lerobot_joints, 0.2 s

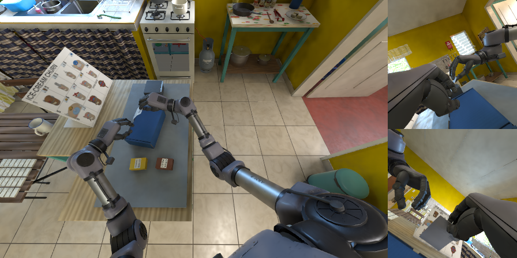R joints 34 -4 78 76 -53 -68, 696 -16 195, 51 68 -53, 31 43 85, 0, tips 15 42 123, 21 53 124, 5 52 125, -11 48 121, -29 50 110. L joints 26 -1 98 54 -70 -36, 625 79 179, 30 -56 -78, -57 55 -61, 14, tips 15 -32 124, 22 -62 125, 5 -61 125, -12 -62 122, -31 -62 110. Torso joints 491. Base. Camera 215 -33 725, 41 -24 -88, -51 -86 0
{"right_j1.pos": 33.7, "right_j2.pos": -4.1, "right_j3.pos": 77.5, "right_j4.pos": 76.4, "right_j5.pos": -53.1, "right_j6.pos": -67.8, "right_grip.pos": 0, "right_thumb_x.pos": 14.8, "right_thumb_y.pos": 41.5, "right_thumb_z.pos": 123.3, "right_index_x.pos": 20.9, "right_index_y.pos": 52.8, "right_index_z.pos": 124.2, "right_middle_x.pos": 5.0, "right_middle_y.pos": 52.5, "right_middle_z.pos": 124.9, "right_ring_x.pos": -10.9, "right_ring_y.pos": 48.2, "right_ring_z.pos": 120.7, "right_little_x.pos": -28.6, "right_little_y.pos": 49.7, "right_little_z.pos": 109.6, "left_j1.pos": 26.2, "left_j2.pos": -1.0, "left_j3.pos": 98.2, "left_j4.pos": 54.5, "left_j5.pos": -70.4, "left_j6.pos": -35.6, "left_grip.pos": 15, "left_thumb_x.pos": 14.8, "left_thumb_y.pos": -32.4, "left_thumb_z.pos": 124.1, "left_index_x.pos": 21.7, "left_index_y.pos": -61.5, "left_index_z.pos": 125.0, "left_middle_x.pos": 5.0, "left_middle_y.pos": -61.2, "left_middle_z.pos": 125.1, "left_ring_x.pos": -12.1, "left_ring_y.pos": -62.0, "left_ring_z.pos": 122.0, "left_little_x.pos": -31.3, "left_little_y.pos": -62.3, "left_little_z.pos": 109.7, "t1.pos": 490.6, "forward.pos": 0.0, "left.pos": 0.0, "turn_left.pos": 0.0}

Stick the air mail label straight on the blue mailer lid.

{"right_j1.pos": 33.8, "right_j2.pos": -3.9, "right_j3.pos": 77.5, "right_j4.pos": 76.5, "right_j5.pos": -53.2, "right_j6.pos": -67.8, "right_grip.pos": 0, "right_thumb_x.pos": 15.8, "right_thumb_y.pos": 51.7, "right_thumb_z.pos": 119.4, "right_index_x.pos": 20.4, "right_index_y.pos": 47.6, "right_index_z.pos": 122.2, "right_middle_x.pos": 5.0, "right_middle_y.pos": 48.4, "right_middle_z.pos": 122.8, "right_ring_x.pos": -11.0, "right_ring_y.pos": 48.1, "right_ring_z.pos": 120.7, "right_little_x.pos": -28.3, "right_little_y.pos": 50.2, "right_little_z.pos": 109.6, "left_j1.pos": 26.2, "left_j2.pos": -1.2, "left_j3.pos": 98.1, "left_j4.pos": 54.4, "left_j5.pos": -70.3, "left_j6.pos": -35.6, "left_grip.pos": 15, "left_thumb_x.pos": 15.2, "left_thumb_y.pos": -32.7, "left_thumb_z.pos": 124.2, "left_index_x.pos": 21.5, "left_index_y.pos": -61.7, "left_index_z.pos": 125.1, "left_middle_x.pos": 5.0, "left_middle_y.pos": -61.0, "left_middle_z.pos": 125.4, "left_ring_x.pos": -11.9, "left_ring_y.pos": -62.7, "left_ring_z.pos": 122.0, "left_little_x.pos": -31.3, "left_little_y.pos": -63.1, "left_little_z.pos": 109.6, "t1.pos": 490.6, "forward.pos": -10.3, "left.pos": 38.9, "turn_left.pos": -2.4}
